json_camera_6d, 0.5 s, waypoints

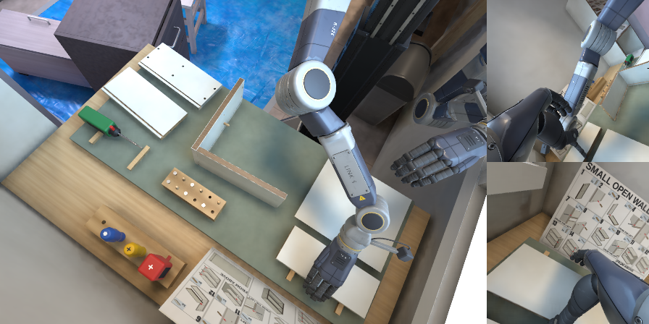R 227 296 735, 1 46 89, -56 74 -38, 96, tips 15 -21 118, 21 114 119, 4 116 120, -12 116 117, -28 111 98. L 341 11 594, -53 50 68, 76 -7 65, 33, tips 15 -23 124, 21 -71 125, 4 -71 125, -13 -71 122, -27 -74 109. Base. Camera 840, 7 -35 -93
{"right": {"position": [0.227, 0.296, 0.735], "rotation": [0.828, 0.493, -0.268, -0.561, 0.738, -0.376], "gripper": 0.096, "thumb": [0.015, -0.021, 0.118], "index": [0.021, 0.114, 0.119], "middle": [0.004, 0.116, 0.120], "ring": [-0.012, 0.116, 0.117], "little": [-0.028, 0.111, 0.098]}, "left": {"position": [0.341, 0.011, 0.594], "rotation": [-0.371, -0.862, 0.345, 0.760, -0.069, 0.646], "gripper": 0.033, "thumb": [0.015, -0.023, 0.124], "index": [0.021, -0.071, 0.125], "middle": [0.004, -0.071, 0.125], "ring": [-0.013, -0.071, 0.122], "little": [-0.027, -0.074, 0.109]}, "base": [0.000, 0.000, 0.000]}

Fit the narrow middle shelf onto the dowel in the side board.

{"right": {"position": [0.233, 0.288, 0.734], "rotation": [0.836, 0.487, -0.252, -0.547, 0.713, -0.438], "gripper": 0.096, "thumb": [0.015, -0.010, 0.121], "index": [0.021, 0.108, 0.122], "middle": [0.004, 0.112, 0.121], "ring": [-0.012, 0.114, 0.117], "little": [-0.029, 0.112, 0.097]}, "left": {"position": [0.341, 0.011, 0.594], "rotation": [-0.371, -0.862, 0.345, 0.760, -0.069, 0.646], "gripper": 0.034, "thumb": [0.015, -0.022, 0.124], "index": [0.021, -0.071, 0.125], "middle": [0.004, -0.071, 0.125], "ring": [-0.013, -0.071, 0.122], "little": [-0.027, -0.074, 0.109]}, "base": [0.000, 0.000, 0.000]}
